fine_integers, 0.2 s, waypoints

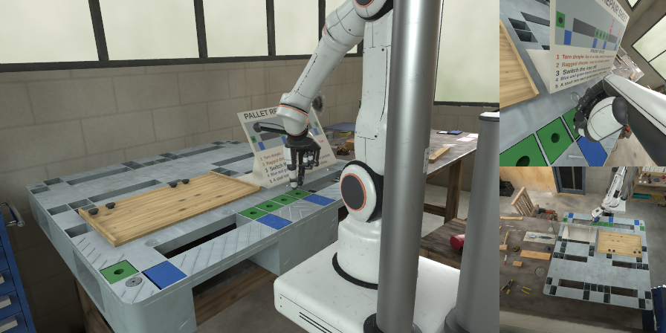R 464 -213 1025, 1 1 -100, 51 -86 -1, 21, tips 21 44 176, 33 88 178, 8 86 178, -15 61 80, -31 60 72. Base. Camera -249 589 1396, 73 -62 -28, -66 -75 -6
46357,-21267,102456,-30180,-8312,-158,2125,2127,4409,17628,3343,8765,17774,825,8563,17811,-1471,6110,7950,-3136,5970,7241,0,0,0

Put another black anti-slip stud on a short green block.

46059,-21805,101611,-30315,-8288,-71,663,2226,5512,17362,3247,8189,17616,811,8005,17604,-1505,6160,7911,-3071,5961,7241,6,-10,-1
